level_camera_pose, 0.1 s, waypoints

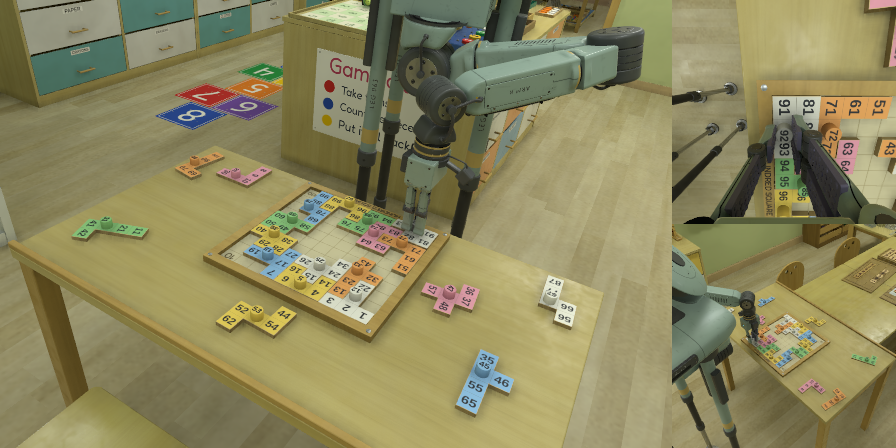R 203 564 862, 0 100 1, -52 0 -86, 19. Base. Camera 603, 4 56 83, 100 -8 0
R551641465500600501448500414019 B500500500

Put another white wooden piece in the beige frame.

R551642465500600500448500414011
